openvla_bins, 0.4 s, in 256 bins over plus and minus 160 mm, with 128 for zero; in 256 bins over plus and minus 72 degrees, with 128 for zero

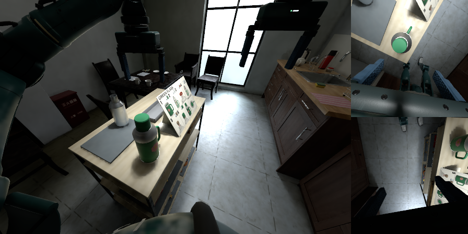R 253 -151 327, 0 80 60, -98 -11 15, 110. L -103 -133 387, 0 80 60, 98 11 -15, 110. Base. Head 11 37. Camera 1443, 0 -80 -61

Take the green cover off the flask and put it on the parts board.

128 128 128 128 128 128 255 128 128 128 128 128 128 255 143 101 131 128 128
